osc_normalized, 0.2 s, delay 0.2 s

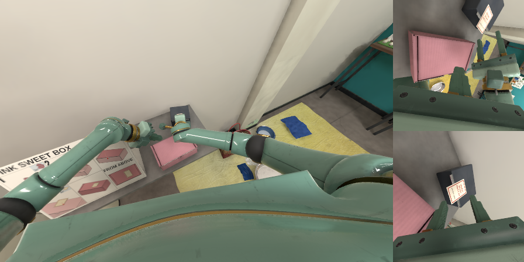R 522 11 949, 77 0 -64, 64 0 77, 48. L 407 121 996, 21 -58 -79, 27 -74 62, 0. Base. Head -10 58. Camera 80 7 1530, 53 -10 -84, -17 -98 1

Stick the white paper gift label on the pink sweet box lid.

[0.071, 0.000, -0.083, 0.009, -0.014, -0.003, 0.28, 0.000, 0.000, 0.000, 0.000, 0.000, 0.000, 1.00, 0.000, 0.000, 0.000, 0.000, 0.000]
